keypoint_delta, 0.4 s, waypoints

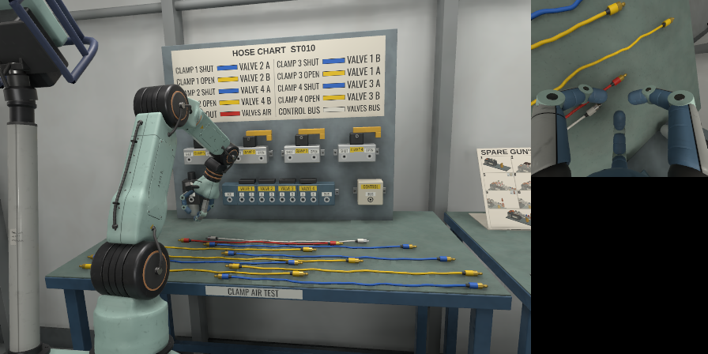R -261 366 1211, -48 88 6, -33 -25 91, 31, tips 0 -27 133, 19 11 133, -19 11 133. Base. Camera 463, -1 19 98, 100 4 0

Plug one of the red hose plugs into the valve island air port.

R494561500491495513501498499t500507498i495497498m504497498 B500500500
